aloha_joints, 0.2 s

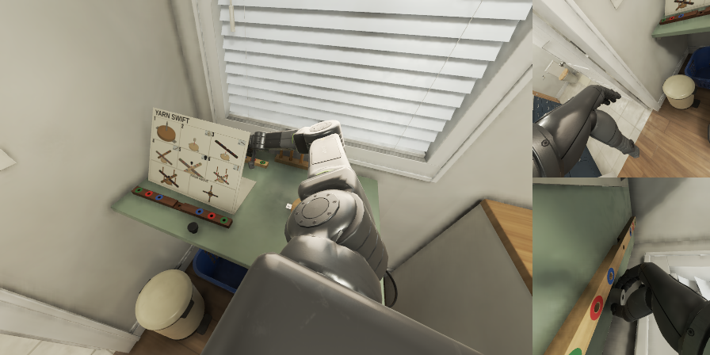R joints 53 76 -79 59 -142 13 -169, 477 -747 838, 14 -66 -74, 99 13 6, 29, tips 15 24 125, 24 68 126, 7 68 126, -10 41 66, -21 39 59. L joints 53 77 -33 125 82 -76 19, 400 295 1055, 0 0 -100, -91 42 0, 96, tips 15 12 123, 21 -106 124, 4 -106 125, -13 -107 122, -28 -104 102. Torso joints 304. Base. Head -62 43. Camera 45 -75 1400, 32 -65 -69, -89 -46 3
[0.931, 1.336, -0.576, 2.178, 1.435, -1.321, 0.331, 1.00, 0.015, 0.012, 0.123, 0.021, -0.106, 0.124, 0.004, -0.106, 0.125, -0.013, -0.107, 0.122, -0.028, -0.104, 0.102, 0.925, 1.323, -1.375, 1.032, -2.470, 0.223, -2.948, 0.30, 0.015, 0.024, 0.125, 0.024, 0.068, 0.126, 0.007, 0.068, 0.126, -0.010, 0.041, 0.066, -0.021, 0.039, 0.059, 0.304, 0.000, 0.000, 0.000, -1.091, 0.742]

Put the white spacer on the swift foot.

[0.932, 1.335, -0.576, 2.178, 1.434, -1.322, 0.331, 1.00, 0.015, 0.012, 0.123, 0.021, -0.106, 0.124, 0.004, -0.106, 0.125, -0.013, -0.107, 0.122, -0.028, -0.104, 0.102, 0.921, 1.322, -1.374, 1.030, -2.475, 0.222, -2.944, 0.13, 0.014, 0.024, 0.125, 0.024, 0.063, 0.126, 0.007, 0.066, 0.126, -0.010, 0.041, 0.066, -0.021, 0.039, 0.060, 0.304, 0.000, 0.000, 0.000, -1.090, 0.742]
